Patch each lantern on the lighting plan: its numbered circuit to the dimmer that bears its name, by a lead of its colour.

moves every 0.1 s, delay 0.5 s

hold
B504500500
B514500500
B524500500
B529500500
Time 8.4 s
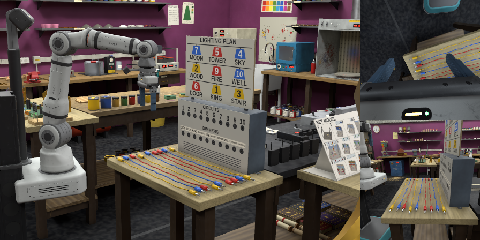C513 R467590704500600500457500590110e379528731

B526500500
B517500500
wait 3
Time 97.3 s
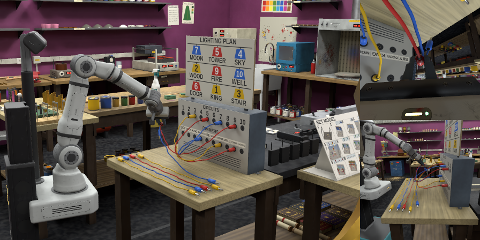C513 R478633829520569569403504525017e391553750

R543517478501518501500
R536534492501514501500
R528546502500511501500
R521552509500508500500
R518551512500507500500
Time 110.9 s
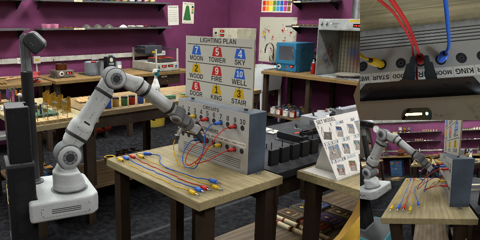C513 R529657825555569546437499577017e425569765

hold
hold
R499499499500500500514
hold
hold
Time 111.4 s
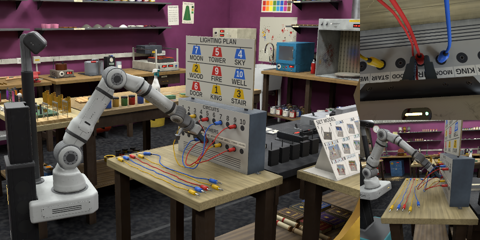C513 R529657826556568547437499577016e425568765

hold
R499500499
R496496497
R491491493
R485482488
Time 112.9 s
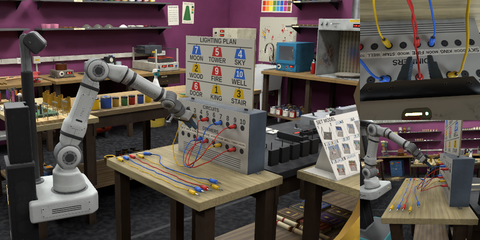C513 R515633815547570554425500566030e407558754

R488490514498480501500
R482495517498480501500
R479499518498480501500
R475503521497479500500
R472506521497479500500
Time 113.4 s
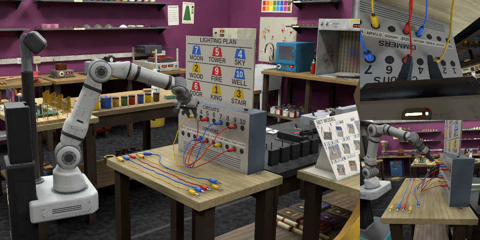C513 R513621818524574563406500535030e412560754

R468510523498480500500
R466513524498480500500
R463515526497480500500
R462516527497480500500
R460518527497480500500
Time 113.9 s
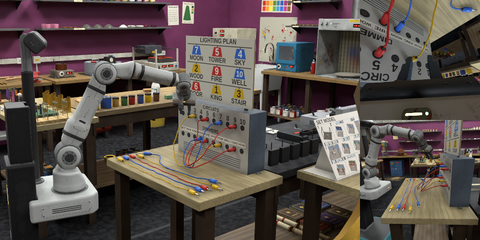C513 R503620826502577564400500503030e416562756

R460520526498479499500
R461521526498479499500
R462521525498480499500
R464521523497480499500
R465523520498480498500
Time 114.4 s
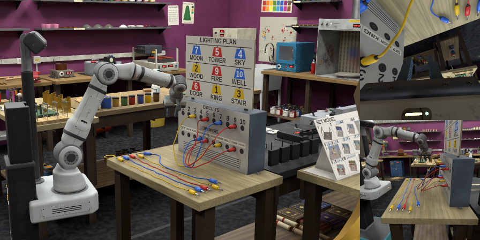C513 R484627839480580557405500468030e416563762

R468525518498480498500
R472526514498480498500
R478529508498480498500
R485533502499480498500
R491538495499480498500
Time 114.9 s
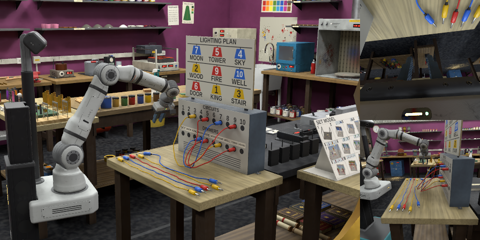C513 R465638851464583542423499436030e415565771

R495542492499481498500
R498543493499484499500
R499540496500488499500
R500531498500492499500
R500521498500495499500
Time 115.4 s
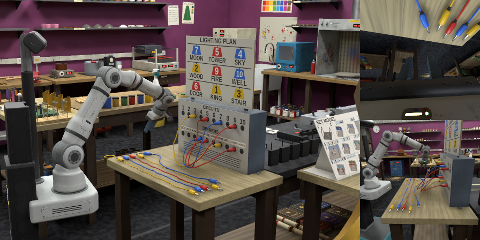C513 R453656855454586523454500411030e417571782

R500510499
hold
R500499500500500500500
R500499500
R499500500
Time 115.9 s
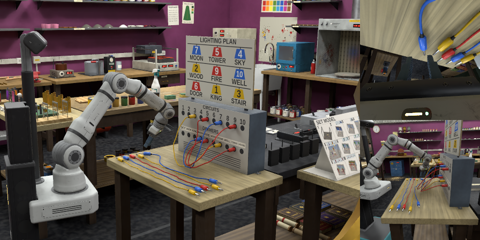C513 R452674853452587513473500404030e423578789

R497501497500499500500
R495503494500497501500
R496511494
R498519497500499500500
R499520499
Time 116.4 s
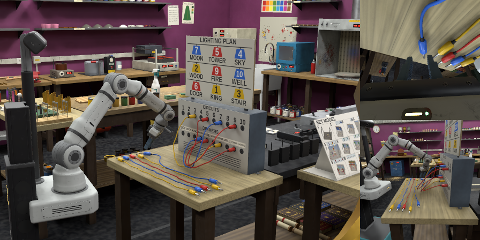C513 R452675853452587513474500404030e423578789

R500515500
R500508500
hold
hold
R500499500500500500470
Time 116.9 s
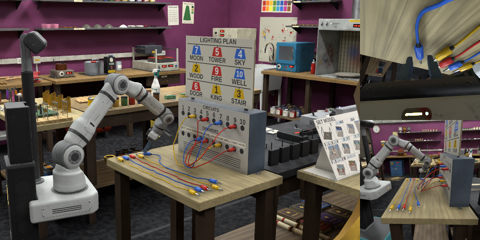C513 R451681851451586512476500403030e424580790

hold
hold
hold
hold
hold
R500499500
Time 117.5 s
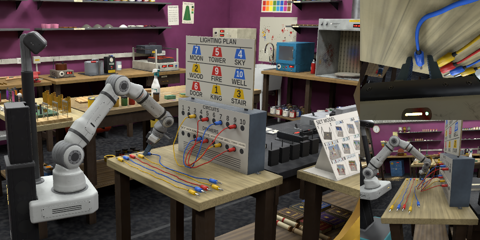C513 R451683851451586512476500403030e425580791

R500494500500502500500
R500487500500505500500
R500480501500508500500
R500478502500511500500
R501480504500515500500
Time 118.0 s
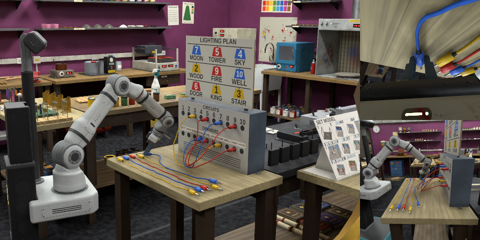C513 R451683851451586512476500403017e425580791

R501483507500518500500
R501487509500519500500
R501490510500519500500
R502492508500520500500
R503491507500520500500
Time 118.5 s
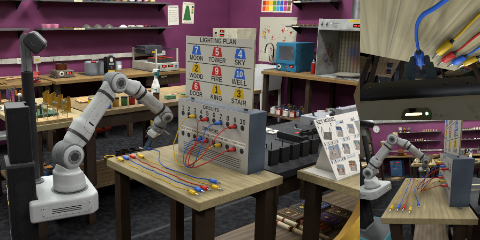C513 R451674852454586520461500408017e421575786

R504490505500519500500
R506488503500519500500
R508488502500519500500
R509487500500520500500
R509486499500520500500
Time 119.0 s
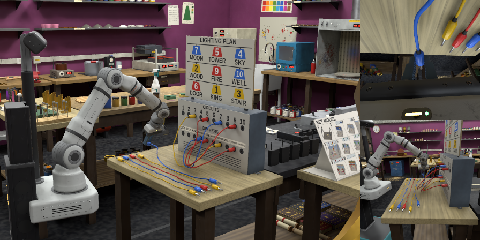C513 R452670856462586533434500425017e417571783

R510485498500519500500
R510485498500519500500
R511485497499519500500
R511484496499519499500
R511484496500519499500
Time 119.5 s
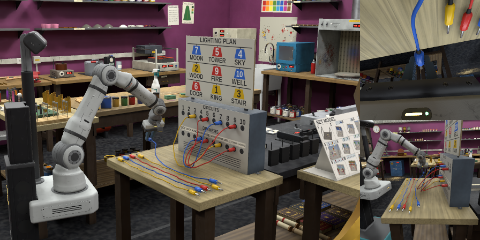C513 R456663857477586545411499455017e411565776

R512484496500520500500
R513484496500520500500
R513485496500519500500
R513487496500519500500
R514488496500520500500
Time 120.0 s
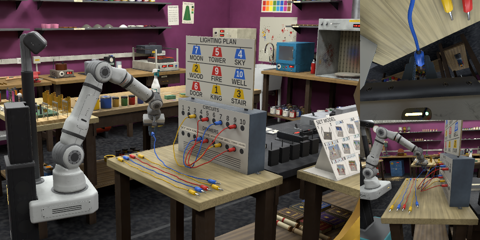C513 R461655856494587550401500488017e405561771

R515490497500520500500
R515491498500519500500
R517494499500519500500
R519499500500520500500
R521505501499520500500
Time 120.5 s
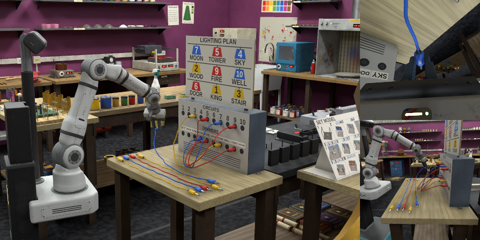C513 R468648854511587549403500523017e401558767

R523514504499519500500
R526521506500519500500
R525523508500517500500
R522519508500514499500
R516514508500510499500
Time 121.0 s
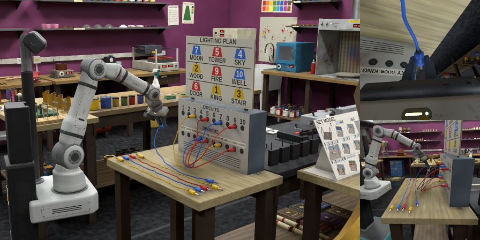C513 R476646853525587543414499552017e401559768

R511510507501507500500
R505506504500504500500
hold
R499500500500500500500
hold
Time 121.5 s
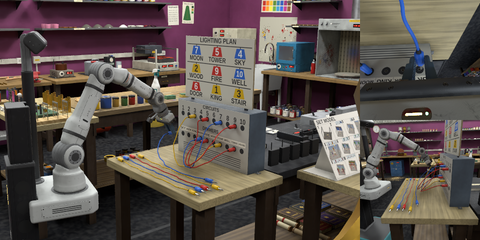C513 R489656857538587533434500575017e409565778

hold
R504500502501501499500
R509501505
R511502507
R510501508
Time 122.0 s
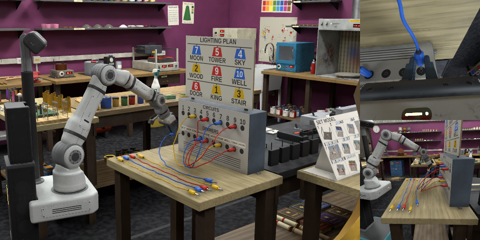C513 R490658859539587532436500577017e411566780

R509499507
R511499508
R513500510
R514500511
R516500512501500499500
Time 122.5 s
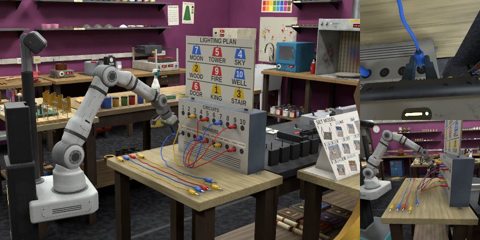C513 R494658861539586532437500578017e413569782

R518500514
hold
hold
R504500503
R499500499
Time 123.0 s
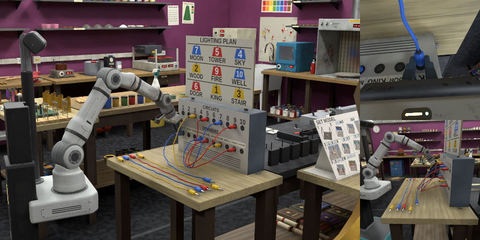C513 R498658865538587531437500578018e417572786

R498500498
R498499498
hold
hold
R498499498500500500513
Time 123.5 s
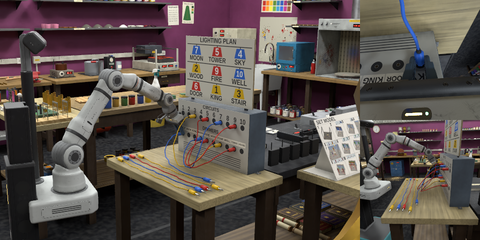C513 R500658866539587532437500577017e418573786

hold
hold
hold
R499497499
R496492497
R492483494
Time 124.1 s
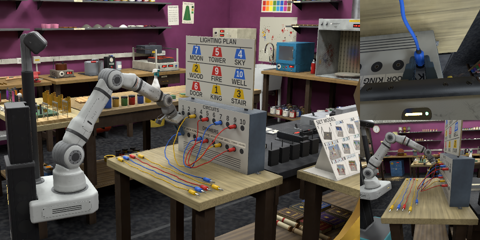C513 R500658866539586532437500578026e417572786

R488475490
R485466485500501500500
R482459480500502500500
R484457472500505500500
R489460463500508500500
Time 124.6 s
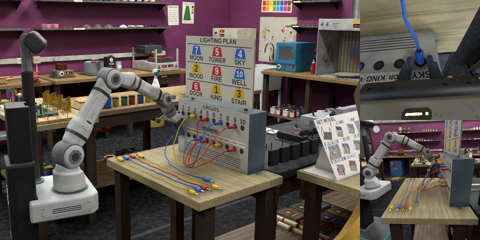C513 R498655864540586533437500578030e415570784

R495466455499511500500
R499471450499514501500
R503476447500516501500
R507482444500517500500
R510488443499518500500
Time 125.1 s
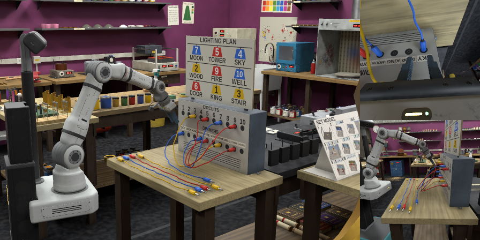C513 R491635852542586530442500582030e404560771

R513493444499519500500
R516498444499520501500
R519501443499520501500
R521505444500519500500
R522508445500519500500
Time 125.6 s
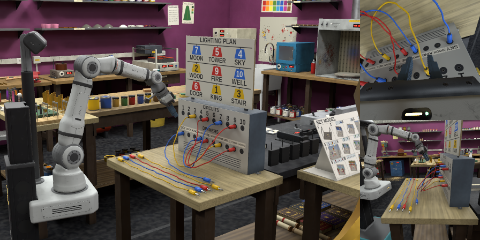C513 R493624825548586517467500594030e394555758

R522510446499520500500
R523512447499520500500
R524514448499519500500
R525515449500519500500
R525517450500519500500
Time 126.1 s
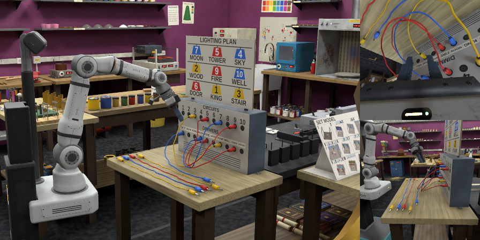C513 R503625796550586500501499600030e394554753

R525519450500519500500
R524522451499519500500
R524525454499519500500
R522532462499517500500
R519540473500514500500
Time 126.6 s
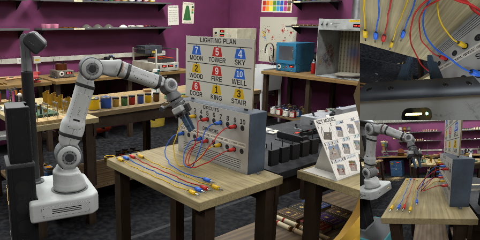C513 R516632769547587483535499594030e404556751

R513548487500511500500
R508552499500508500500
R504550505499506500500
R501545505500506500500
R500535503500505500500
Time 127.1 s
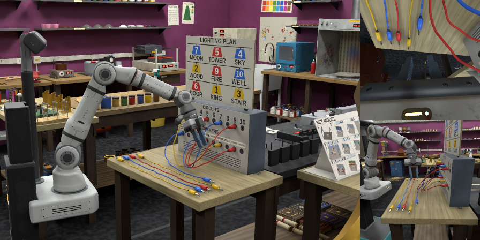C513 R528647749539587469562500579030e420563750

R499524500500504500500
R499513500
R499505500500501499500
R500501500
hold
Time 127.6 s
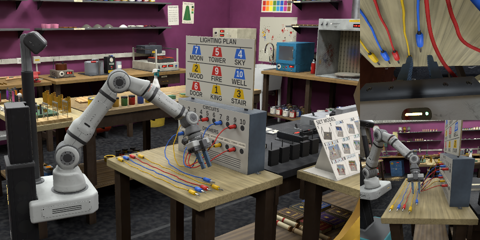C513 R530671749535587465571500570030e433572754

hold
R500504500
R501509500
R502515499500499501500
R502518499
R502516499500499500500
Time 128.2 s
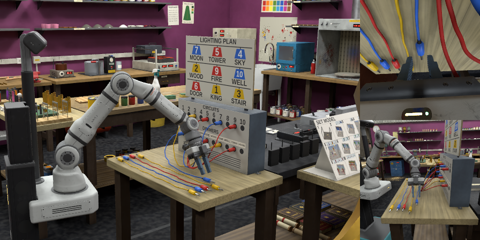C513 R530675749535587464573500569030e435573754

R501512499500499500500
R500506499
R500502500
R500500500
R500500500500500500470
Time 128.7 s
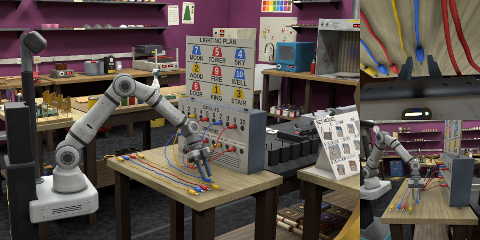C513 R531681749534587464572500569030e438576755

hold
hold
hold
R500499500
R500494500500498500500
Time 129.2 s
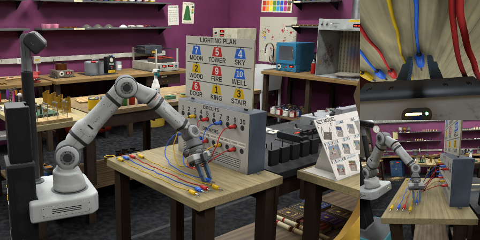C513 R531684749535587464571500570028e439577755

R500486500500495500500
R500475499500491500500
R500466498500488500500
R500456497501485500500
R499449497501483500500
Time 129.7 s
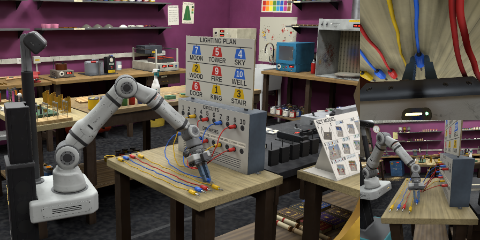C513 R531683749535587465571500571016e439576755

R499446496500481500500
R499446497500480500500
R497450502500480500500
R495454510500481499500
R492461521500480499500
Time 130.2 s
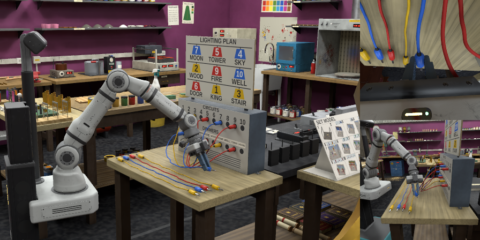C513 R531664748542587474553500585016e428567750

R490467529500480500500
R487472536500480501500
R486475542500480500500
R484479548500481500500
R483483551500481500500
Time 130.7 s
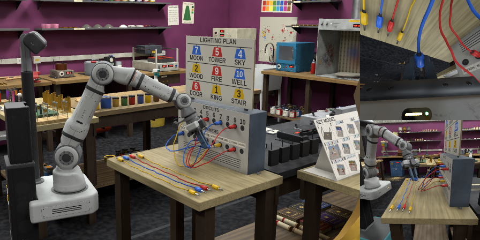C513 R529640751549587490521500598016e413559746

R483486554500481500500
R483487555501482500500
R483489555501482500500
R483491555501483501500
R484492556500483501500
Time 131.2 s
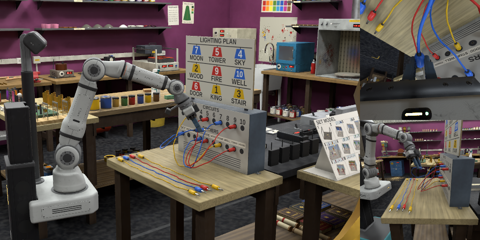C513 R521628773549587507486500599016e404556749

R486494557500484500500
R491499556501486500500
R496504553501488500500
R504512543501492500500
R510517532500494500500
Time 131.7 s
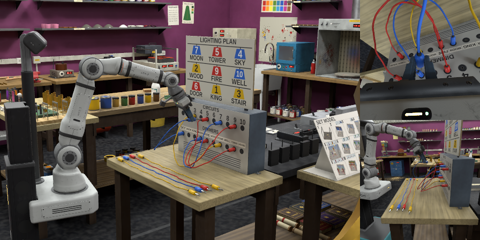C513 R513623798545587520459500591016e402556752

R513516519500495500500
R511512511500495500500
R506506505
hold
hold
